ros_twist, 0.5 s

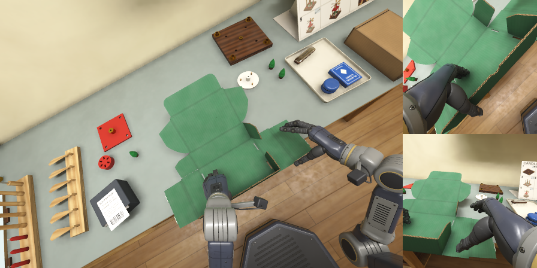R 509 -191 889, 35 54 -76, 94 -20 29, 96, tips 15 -12 123, 21 106 124, 4 106 125, -12 107 122, -28 104 102. L 493 70 828, -17 5 -98, -95 27 18, 96, tips 15 8 123, 21 -106 124, 4 -107 125, -13 -107 122, -28 -104 102. Base. Camera 446 51 1484, 39 -2 -92, -47 -87 -18

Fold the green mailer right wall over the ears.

right_twist: {linear: {x: -0.052, y: -0.129, z: -0.075}, angular: {x: -0.01, y: -0.59, z: -0.40}}
right_gripper: {position: 0.096}
right_thumb: {thumb_x: 0.000, thumb_y: 0.000, thumb_z: 0.000}
right_index: {index_x: 0.000, index_y: 0.000, index_z: 0.000}
right_middle: {middle_x: 0.000, middle_y: 0.000, middle_z: 0.000}
right_ring: {ring_x: 0.000, ring_y: 0.000, ring_z: 0.000}
right_little: {little_x: 0.000, little_y: 0.000, little_z: 0.000}
left_twist: {linear: {x: -0.001, y: 0.000, z: 0.000}, angular: {x: 0.00, y: 0.00, z: 0.00}}
left_gripper: {position: 0.096}
left_thumb: {thumb_x: 0.000, thumb_y: 0.000, thumb_z: 0.000}
left_index: {index_x: 0.000, index_y: 0.000, index_z: 0.000}
left_middle: {middle_x: 0.000, middle_y: 0.000, middle_z: 0.000}
left_ring: {ring_x: 0.000, ring_y: 0.000, ring_z: 0.000}
left_little: {little_x: 0.000, little_y: 0.000, little_z: 0.000}
cmd_vel: {linear: {x: 0.000, y: 0.000}, angular: {z: 0.000}}
